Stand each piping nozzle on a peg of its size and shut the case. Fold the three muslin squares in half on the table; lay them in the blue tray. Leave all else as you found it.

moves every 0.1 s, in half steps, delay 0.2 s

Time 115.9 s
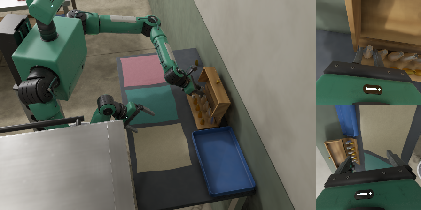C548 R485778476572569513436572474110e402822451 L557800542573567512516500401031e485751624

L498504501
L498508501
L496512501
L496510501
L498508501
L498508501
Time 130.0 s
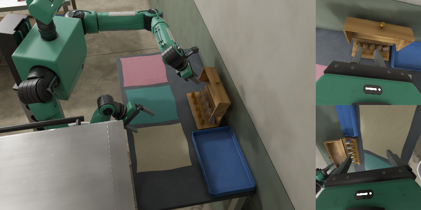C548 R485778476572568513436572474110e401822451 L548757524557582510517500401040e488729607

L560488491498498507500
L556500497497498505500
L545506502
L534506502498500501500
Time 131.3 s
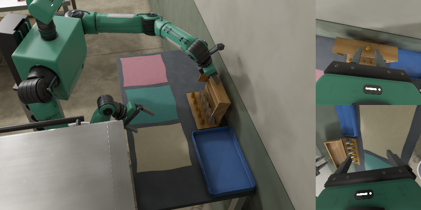C548 R484778476572568513436572474110e401822451 L567754520549587510519500402040e488726592

L506520504
L508522504498502501497
L506520506
L504516505500500500500
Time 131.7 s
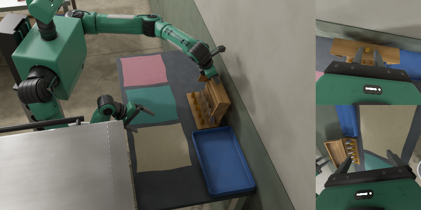C548 R484778476572568513436572474110e401822451 L570759521549587509518500402031e488728592

L501512504
hold
L497502503
L496502501500500500497
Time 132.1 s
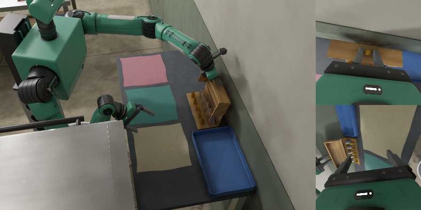C548 R485778476572568513436572474110e401822451 L571761521549587510519500402031e488729592

hold
L494500502500500500497
hold
L497500503499500498497
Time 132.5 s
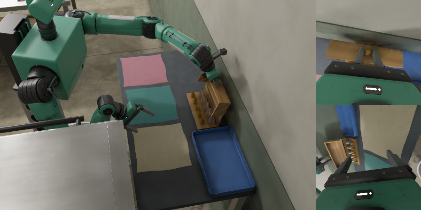C548 R485778476572568513436572474110e401822451 L571761521549587510519501402025e488729591

hold
L494500502498500501497
L494500502
L494500502500500500497
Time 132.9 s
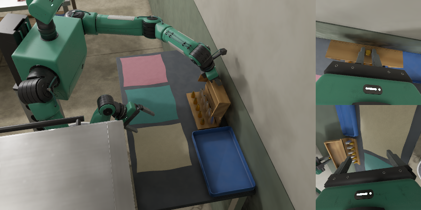C548 R485778476572568513436572474110e401822451 L571761521549587509519500402019e488729592

hold
L496500501500500500497
hold
hold
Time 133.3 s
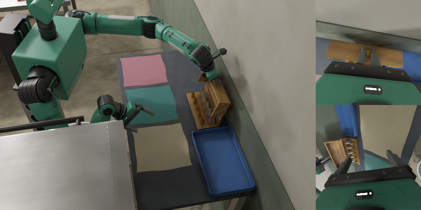C548 R484778476572568513436572474110e401822451 L571761521549587509519500402018e488729592

L487500500e496500476
L480502498501500497500e495502485
Re509498501 L474502498500500494500
L472504497500500494500
L467506496501500496500
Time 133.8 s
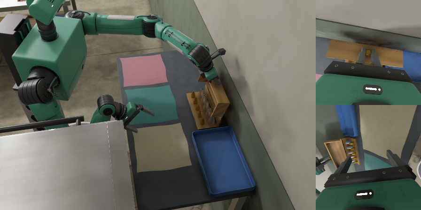C548 R484778476572568513436572474110e403823451 L569761521551586510519500402018e488728594

L464508493501500496500
L464510493502500493500
L462514493501502491500
L462516493499502492500
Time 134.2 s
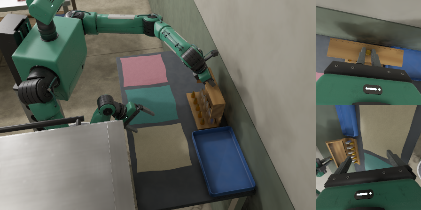C548 R484778476572569513436572474110e402822451 L561762520555583511519501402018e488730597

L464518493500500494500
L467520494502500493500
L468520493502500493500
L473520494501500496500
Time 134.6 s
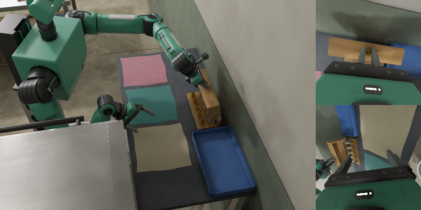C548 R484778476572569513436572474110e402822451 L554766518561579512519500402018e488733600

L477520493501500496500
L479518494501502496500
L484516495499502496500
hold
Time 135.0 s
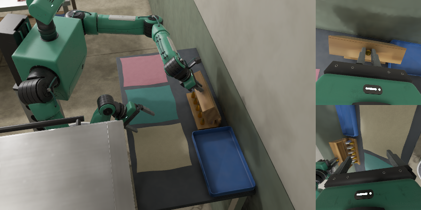C548 R484778476572568513436572474110e402822451 L549770517564576513519501402018e488735601

L496504499
L497502499500500500500
hold
L497502499
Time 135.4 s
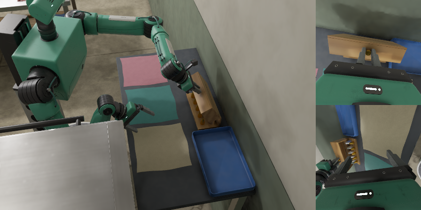C548 R484778476572568513436572474110e402822451 L548771517564576513519500402018e488736601

L493506498499500498500
L487514498
L482520497499500496500
L480524498500500494500e499518490
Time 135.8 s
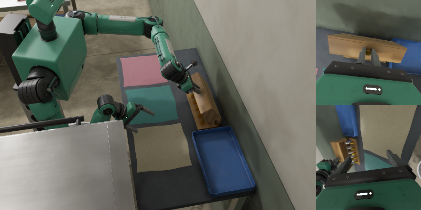C548 R485778476572569513436572474110e402822451 L546772517565575513519500402018e488737601

L480528496501502496500e499516490
L480532496501502496500
L480536496500500494500
L480538498502500493500
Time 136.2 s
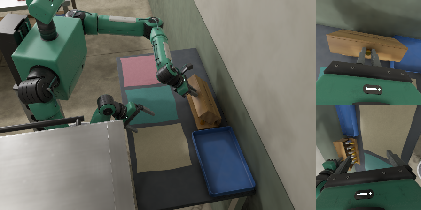C548 R484778476572569513436572474110e402822451 L543778516568572513518500402018e488740602

L482540497502500493500
L485540499500500494500
L489538497500500494500
L491536499501500496500e497518490
